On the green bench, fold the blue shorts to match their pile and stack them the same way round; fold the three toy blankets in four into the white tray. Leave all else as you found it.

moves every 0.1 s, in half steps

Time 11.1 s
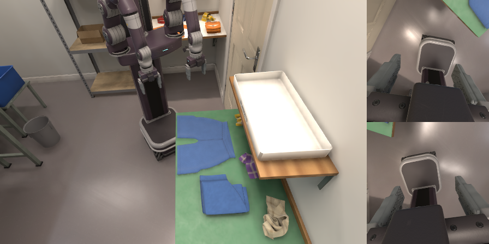C548 R443685487499600501413500452094e429561502 L510680507500600501413500452094e497561537

R499498502 L499498502
B501497501
B504488504
B508475509
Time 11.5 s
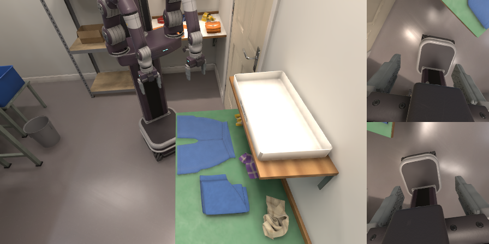C548 R443684486499600500413499451094e428561500 L509680507499600501413500451094e496561536

B512462513
B515452516
B518445518
B520439521
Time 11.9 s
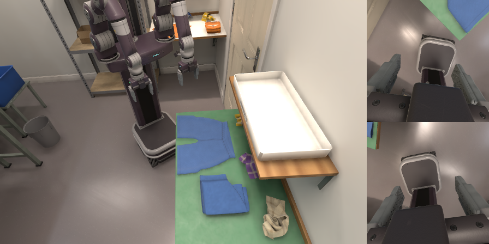C548 R431685469499600501415500447094e417561486 L496680493500600501415500447094e484561524

B520437522
B520437522
B519441520
B518446518
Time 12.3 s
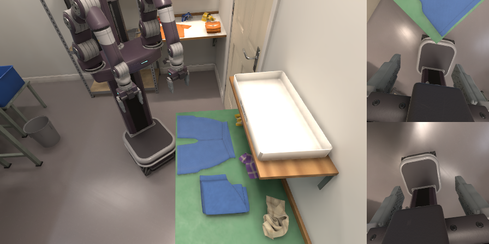C548 R419685449499600501419500442094e405561465 L483680478500600501419500442094e469561508

B515454516
B511464512
B507477508
B503489504
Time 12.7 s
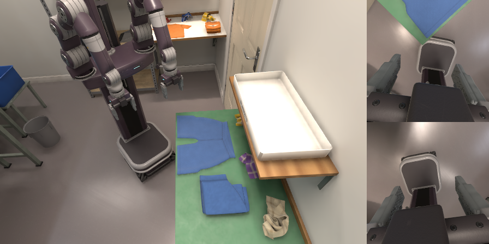C548 R413685439500600501421500439094e397561453 L476680469500600501421501439094e460560497

B505494504
B511488507
B521477513
B529467518
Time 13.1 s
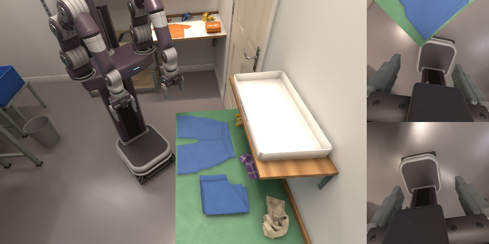C548 R415684433499600500422499437094e397561446 L477680465499600500422500437094e459561492

B536460522
B541455525
B544453527
B544453528
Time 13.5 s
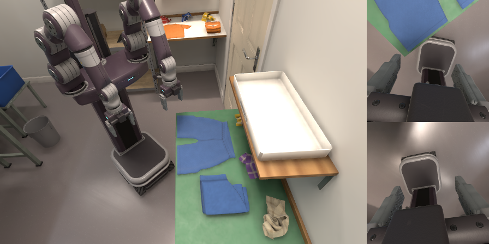C548 R417685408499600501427500432094e399561423 L476680445499600501427500431094e457561473

B541455526
B537459523
B531466519
B523474515
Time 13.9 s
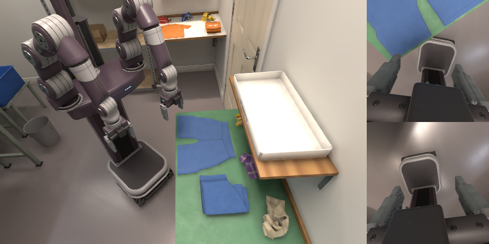C548 R420685388499600501432500427094e402561401 L477680428499600501432500427094e457560455

B514484509
hold
hold
hold
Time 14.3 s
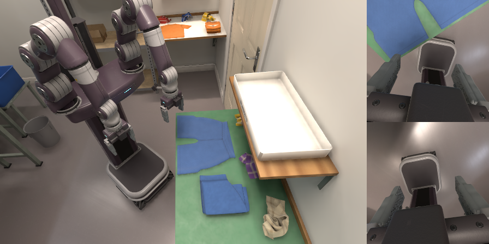C548 R421684386499600500432500426094e403561396 L478680427499600501433500426094e457560451

hold
hold
R541508482499488495494 L533510475497488493494
R583514470495478488488 L564518459494478487488
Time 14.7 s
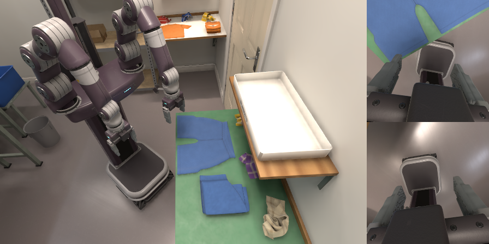C548 R424685385501600500434500424088e404562395 L480681425501600500435501424090e458562450

R602520465492472486500 L582526451491474483500
R600522469493472484494 L582528451492472482494
R593524472493472484500 L579528454492472482500
R588526473493472484494 L578530455491472480494
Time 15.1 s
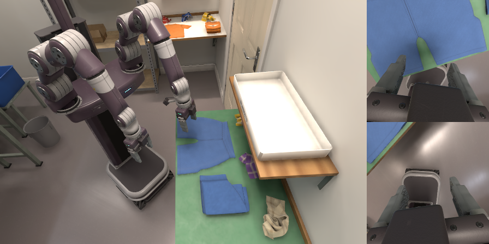C548 R447691377512599497453503412070e412570393 L499688414514599496453504412070e464570444

R582528476493472484500 L578532458491472480500
R578530479493472484494 L577534460491472480494
R576534482493472484500 L576536462491472480500
R571534486493472484494 L576538462491472480494
